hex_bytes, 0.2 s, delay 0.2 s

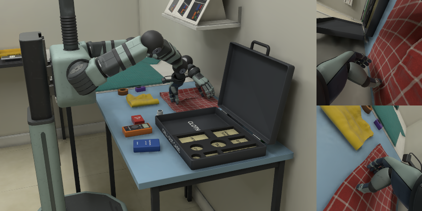R 65 662 1721, 10 98 -16, -27 18 95, 54, tips 13 6 105, 18 73 105, 4 73 105, -11 73 102. L 221 660 1783, 36 93 -5, -41 21 89, 54, tips 12 -6 105, 18 -72 106, 3 -73 106, -11 -74 102. Base. Camera 1484, -1 37 93, 100 2 0

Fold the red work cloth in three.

8017E47DC7A87FF8046F37FF83F8008017C48007FF7C98008007C77FB7FE7CE7C97828217E46FC7FF7C18008018368007FF83C8027FF841801800800800
